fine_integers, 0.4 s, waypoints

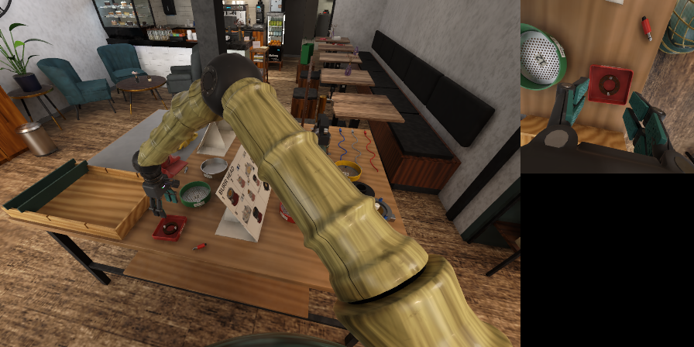R 805 184 149, 1 0 -100, -85 53 -1, 69. Base. Head -16 40. Camera 132 -23 818, 74 -21 -64, -27 -96 0
80532,18443,14880,-15236,27383,-28,6871,0,0,0,-2779,6978

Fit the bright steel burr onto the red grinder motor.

81852,8292,27998,-8394,30204,-3,6871,-6,0,-1,-2766,6975
